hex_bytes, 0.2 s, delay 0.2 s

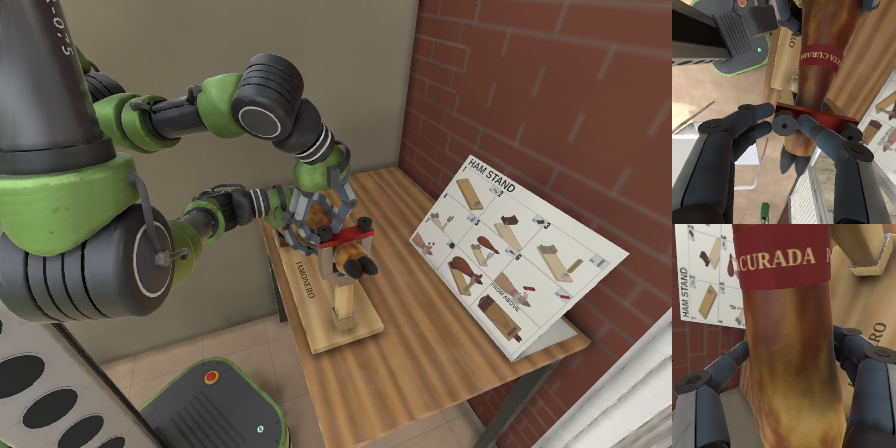R -29 454 570, 76 63 11, -51 70 -49, 78, tips 0 -43 145, 12 50 147, -12 55 146. L -22 340 428, -2 100 -1, 88 2 48, 25, tips 0 23 145, 12 -19 146, -12 -20 147. Base. Camera 646, 0 61 79, 100 0 0

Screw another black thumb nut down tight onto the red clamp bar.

8008008008008008007EB80080080080080080080080080080D8067FB7EA8033D8D418007C580180084580080084D801800800800
